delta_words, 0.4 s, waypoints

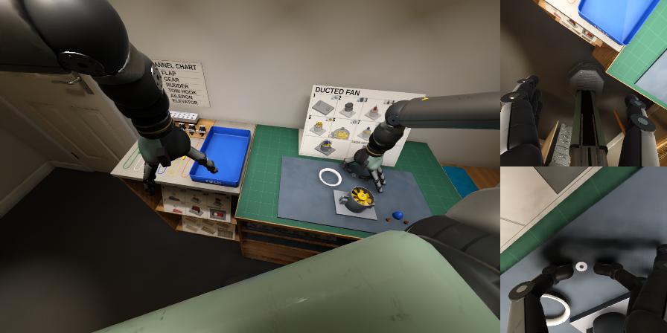R 445 609 423, 2 100 -1, 76 -2 -64, 27, tips 0 -23 129, 23 103 129, 0 21 131, -23 103 129. L -166 350 242, 0 100 0, 96 0 28, 126, tips 0 76 145, 23 -74 147, 0 -74 147, -23 -74 147. Base. Camera 1470, 0 79 61, 100 0 0

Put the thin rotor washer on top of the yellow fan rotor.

R down 3 tipaway 0 close 7t500504500i500500500m500496500r500500501 L right 0 tipaway 0 B500500500
